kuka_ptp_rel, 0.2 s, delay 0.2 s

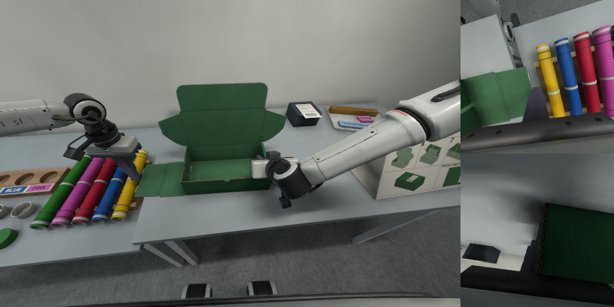R joints 105 27 -136 124 -158 69 -56, 523 -132 27, 78 3 -62, -4 100 -1, 9. L joints 104 55 -118 96 -82 75 -145, 463 320 17, -4 -1 -100, 5 100 -1, 0. Torso joints 277. Base. Camera 146 -2 466, 68 -2 -73, -3 -100 0

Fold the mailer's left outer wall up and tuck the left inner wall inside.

R: PTP_REL {A1 0.01, A2 0.06, A3 -0.02, A4 0.04, A5 -0.06, A6 -0.01, A7 0.02}
R: GRIP(6.5)
L: PTP_REL {A1 0.57, A2 0.69, A3 0.10, A4 2.37, A5 -1.59, A6 -0.94, A7 2.09}
